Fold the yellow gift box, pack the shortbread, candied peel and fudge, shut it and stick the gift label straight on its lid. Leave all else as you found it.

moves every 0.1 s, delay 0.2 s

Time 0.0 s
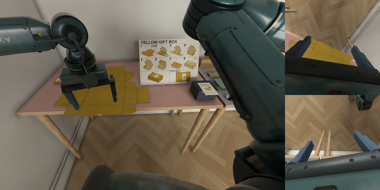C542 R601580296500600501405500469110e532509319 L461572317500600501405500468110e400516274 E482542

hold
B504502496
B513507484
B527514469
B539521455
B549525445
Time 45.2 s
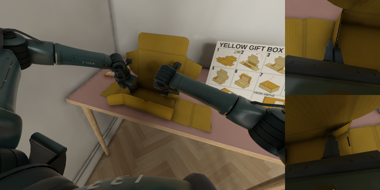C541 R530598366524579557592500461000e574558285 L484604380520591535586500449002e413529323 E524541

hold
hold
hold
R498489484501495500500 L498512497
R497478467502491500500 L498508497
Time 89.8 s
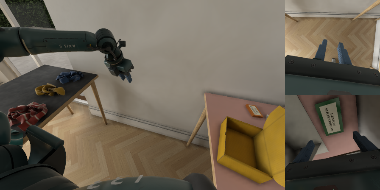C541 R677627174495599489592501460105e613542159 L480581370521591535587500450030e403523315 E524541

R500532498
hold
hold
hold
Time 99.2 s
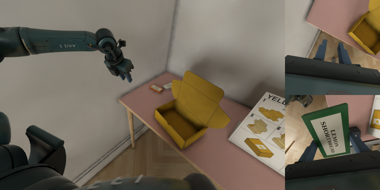C541 R613596249508599492570500571085e626538180 L480581370520591535587500450030e403524315 E524541

B506513474
B505510481
B503507487
hold
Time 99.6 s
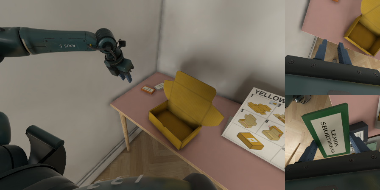C541 R613596249508599492570500571085e626538179 L480581370521591535587500450030e403524315 E524541

hold
hold
hold
hold
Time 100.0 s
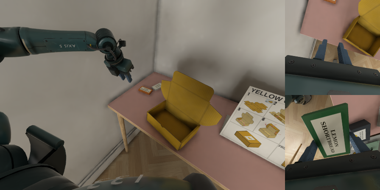C541 R613596249508599492570500571085e626538180 L480581370521591535587500450030e403524315 E524541

R487505517500493500500
R475512533500485500500
R470515542500482500500
R470514542500482500500
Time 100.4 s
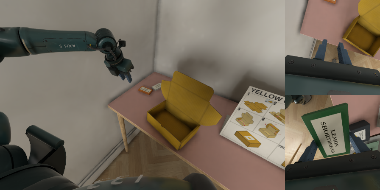C541 R612596251508599492568500574085e628540183 L480581370521591535587500450030e403524315 E524541

R469514540500482500500
R469514540500482500500
R469514541500481500500
R470514541500481500500e491520552
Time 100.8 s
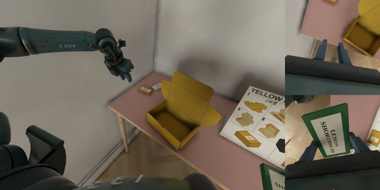C541 R599603267510599494546500589085e632555206 L480581370520591535587500450030e403524315 E524541

R470514540501482500500e488514549
R470513540501482500500e486506548
R470513539500482500500e484503546
R470514540500482500500
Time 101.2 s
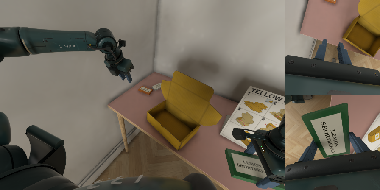C541 R585608284511599497520500598085e628564229 L480581370520591535587500450030e403524315 E524541

R470514540500482500500
R471513541501482500500
R472514542501482500500
R474514542500482500500
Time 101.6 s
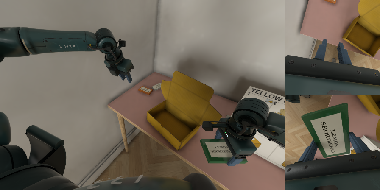C541 R573615301512599500494501600085e619566248 L480581370520591535587500450030e403524315 E524541

R475514544500481500500
R477513545501482500500
R478513546501482500500
R479513546500482500500
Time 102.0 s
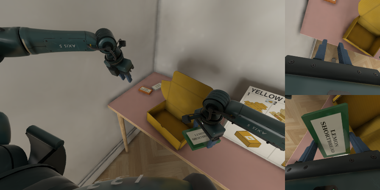C541 R561621319511599503467501595085e607568263 L480581370520591535587500450030e403524315 E524541

R479513546500482500500
R480513543500483500500
R488508527501489500500
hold
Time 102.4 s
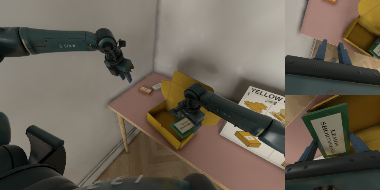C541 R551627338510599506444501583085e591567275 L480581370520591535587500450030e403524315 E524541

hold
hold
R500500500
hold
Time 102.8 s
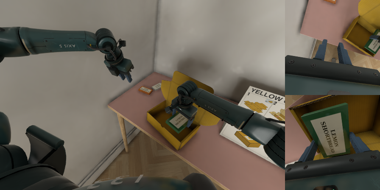C541 R548629345510599508436500577085e585567279 L480581370520591535587500450030e403524315 E524541

R500505501
R500516503
R500527505
R501535504500499500500
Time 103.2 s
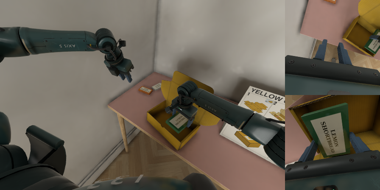C541 R548629345509599508436500577085e584567279 L480581370521591535587500450030e403524315 E524541

R503536503
R503534501
R503529501500500500500
R501524501
